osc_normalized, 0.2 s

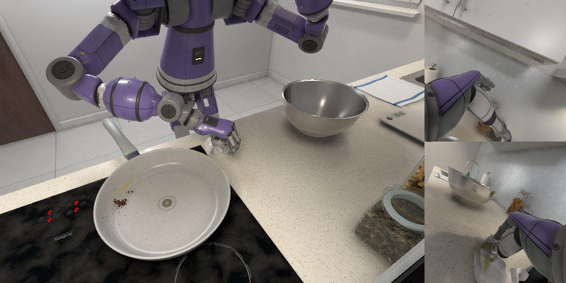R 434 -74 16, 15 36 -92, 66 65 36, 0, tips 13 45 122, 19 54 125, 4 50 123, -13 48 121. L 481 192 430, 65 -64 -40, -75 -61 -25, 96, tips 15 12 123, 21 -106 124, 4 -106 125, -13 -107 122. Camera 901 -370 486, -70 34 -63, 46 89 -3

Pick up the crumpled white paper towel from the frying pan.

[0.118, 0.006, 0.032, -0.001, -0.004, -0.039, 1.00, 0.000, 0.000, 0.000, 0.000, 0.000, 0.000, 0.000, 0.000, 0.000, 0.000, 0.000, 0.000, 0.000, 0.000, 0.000, 0.000, 0.000, 0.000, -1.00, 0.000, 0.000, 0.000, 0.000, 0.000, 0.000, 0.000, 0.000, 0.000, 0.000, 0.000, 0.000]
